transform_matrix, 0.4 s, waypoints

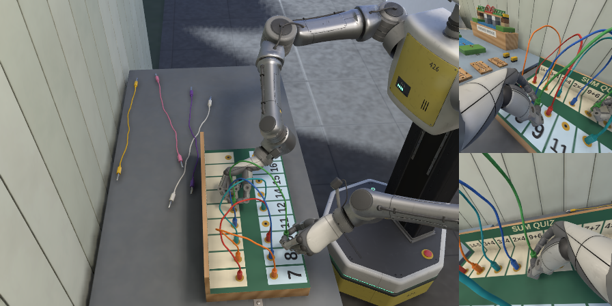R 768 71 80, 40 60 -69, 84 -55 1, 2, tips 18 37 122, 19 62 124, 7 48 69, -11 46 61. L 689 245 105, 38 -60 -71, -85 -53 0, 2, tips 17 -37 122, 19 -62 124, 7 -48 70, -11 -46 62. Base. Camera 1068 782 1056, -26 -66 -71, -93 37 0
right matrix: 0.375 0.836 0.400 0.768 0.580 -0.548 0.602 0.071 0.723 0.006 -0.691 0.080; gripper: 0.002; thumb: 0.018 0.037 0.122; index: 0.019 0.062 0.124; middle: 0.007 0.048 0.069; ring: -0.011 0.046 0.061
left matrix: 0.376 -0.847 0.376 0.689 -0.599 -0.532 -0.598 0.245 0.707 0.000 -0.708 0.105; gripper: 0.002; thumb: 0.017 -0.037 0.122; index: 0.019 -0.062 0.124; middle: 0.007 -0.048 0.070; ring: -0.011 -0.046 0.062
base: 0.000 0.000 0.000

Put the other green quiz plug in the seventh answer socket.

right matrix: 0.376 0.836 0.400 0.768 0.580 -0.548 0.603 0.071 0.723 0.005 -0.691 0.076; gripper: 0.000; thumb: 0.018 0.047 0.119; index: 0.020 0.054 0.120; middle: 0.007 0.048 0.068
left matrix: 0.377 -0.847 0.375 0.689 -0.600 -0.532 -0.598 0.245 0.706 0.000 -0.708 0.105; gripper: 0.000; thumb: 0.016 -0.041 0.120; index: 0.020 -0.057 0.122
